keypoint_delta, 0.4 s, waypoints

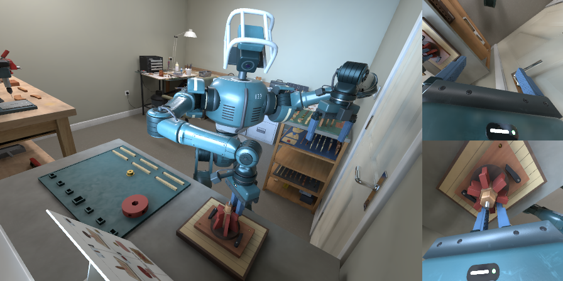R 129 469 449, 0 100 0, -43 0 90, 19. L 418 255 595, 0 100 0, 99 0 11, 110. Base. Camera 575, 5 46 89, 99 -10 0

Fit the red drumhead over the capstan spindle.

R500487500498501504502501496
